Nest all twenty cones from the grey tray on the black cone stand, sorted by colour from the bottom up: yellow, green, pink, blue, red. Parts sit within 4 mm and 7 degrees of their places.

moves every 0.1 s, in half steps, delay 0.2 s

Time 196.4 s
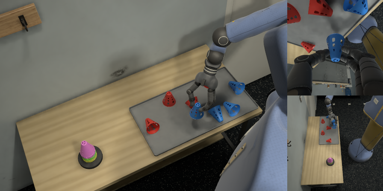C553 R536847489469585457582500442032t500472676i515528678m485525678e660722524

R395472467502500498500e417542521
R395474467
R395476467
R395476467
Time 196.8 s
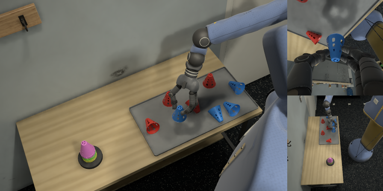C553 R514842483470585457582500442032t500472676i515528678m485525678e644732528

R395476467
R393478466502502500500
R395480467
R395478467e395520503
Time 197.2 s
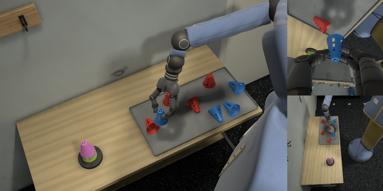C553 R491837476470585457582499442032t500472676i515528678m485525678e624741530

R395480467e394518499
R393480468502502498500
R395482467
R395482467
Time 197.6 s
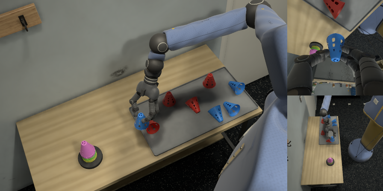C553 R471834470470586458581499442032t500472676i515528678m485525678e601746530

R395484467
R395486467
R393488466t500508498i500492498m500494498
R393490466t500509498
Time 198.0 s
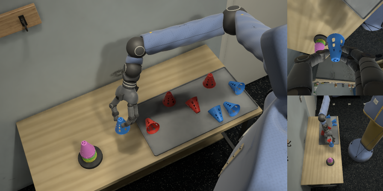C553 R445831462471586458581498441032t500472676i515528678m485525678e577750526

R393492466502502500500i500491497m500493498
R395496465t500510497
R399502467
R405508470
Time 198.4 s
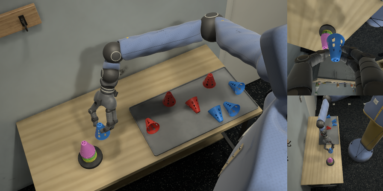C553 R422829455472586458581498441031t500472677i515528678m485524678e554751519

R426514476504502500500
R450514483
R477508491
hold
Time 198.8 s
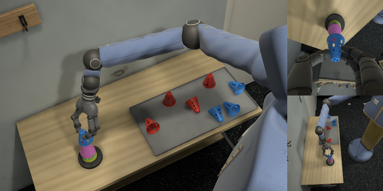C553 R404832449472587459580498441031t500473677i515527678m485524678e535751510

Rt500508498i500493498m500495499
Rt500506498i500494498m500496499
R498500496500500500500
R499518494
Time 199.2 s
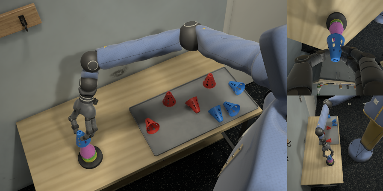C553 R402833449471587460580499440031t500472677i515528678m485524678e532751508

R501540492
R503558492
R503564494
R504556496
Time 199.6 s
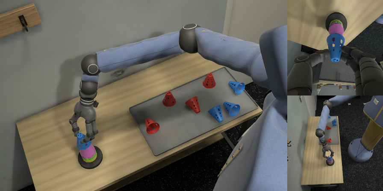C553 R402839448471587459580499441032t500472677i515528678m485524678e532754507

R502542496
R500532496i500494499
R500526496
R502514498
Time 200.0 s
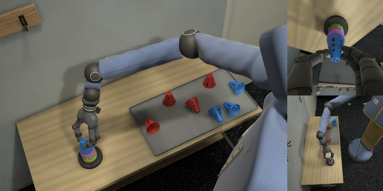C553 R402850448472587459580499441032t500472677i515528678m485524678e532759504

hold
hold
hold
Rt500505499i500495499m500497499
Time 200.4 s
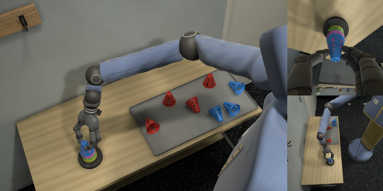C553 R402854448471587459580499440032t500472677i515528678m485525678e532761503

Rt500502500i500498500m500499500
Rt500499500i500501500m500501500
Rt500498500i500502500m500502500
Rt500497500i500503500m500503500
Rt500496500i500504500m500504500
Rt500493500i500506500m500509500
Rm500508500
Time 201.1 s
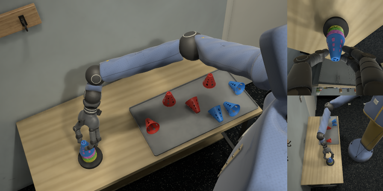C553 R402853448471587460580499440037t500469677i515530678m485527678e532761503

Rm500506500
hold
hold
hold
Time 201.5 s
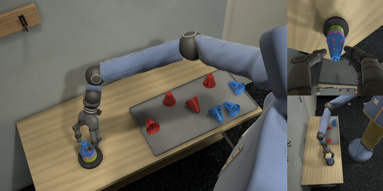C553 R402853448471587460580499440051t500462677i515536679m485536678e532761503

R515480506t500498500i500502500m500502500
R534466518
R561462533500508496500
R582470539499516490500e568486543
R594478544498524486500e578488544
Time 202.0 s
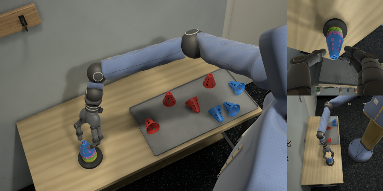C553 R405850450471587460580499440054t500461677i515537679m485537678e536759506

R596484544498528484500
R598490545500528484500
R596492542500528482500
R596494542498530482500
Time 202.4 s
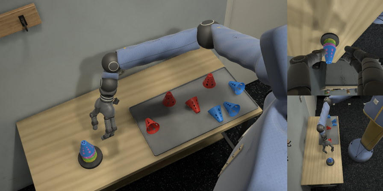C553 R424845460472589464569492428055t500461677i515538679m485538678e553757516

R596494542498530482500
R598496545498528482500
R598498545498528482500
R596500542498528482500
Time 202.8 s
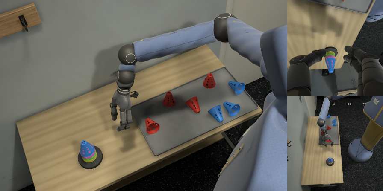C553 R445844471476592470549485414055t500461677i515538679m485538678e570755523

R596500542500530482500
R596500542500530482500
R596500542498528482500e566460519
R596500544498528482500e564446523
